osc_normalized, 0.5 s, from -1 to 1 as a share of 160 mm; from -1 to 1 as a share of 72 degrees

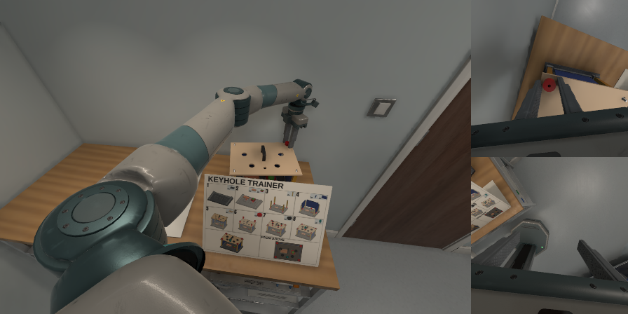R 467 -234 502, 0 0 -100, 0 -100 0, 128. L 788 419 186, 0 0 -100, -37 -93 0, 36. Base. Head 47 41. Camera 114 62 723, 51 56 -66, 74 -68 0

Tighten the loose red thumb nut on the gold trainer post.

[0.000, 0.000, 0.000, 0.000, 0.000, 0.000, -1.00, 0.001, 0.000, -0.003, -0.002, 0.001, -0.083, 1.00, 0.000, 0.000, 0.000, 0.000, 0.000]
